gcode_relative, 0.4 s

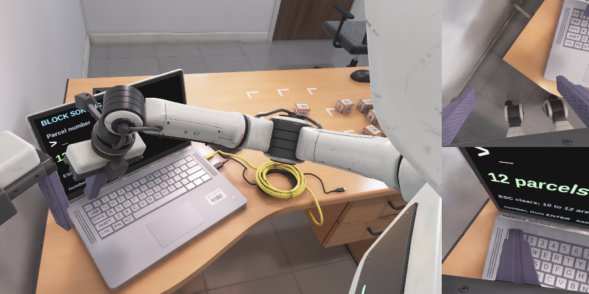R 614 -125 813, 36 13 -92, -26 -94 -23, 0. L 504 67 957, 0 0 -100, 0 -100 0, 128. Camera 220 118 1360, 31 -66 -69, -86 -51 10

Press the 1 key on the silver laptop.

T1 G91 G1 X4.5 Y1.9 Z-10.0
T2 G91 G1 X0.0 Y0.1 Z0.0
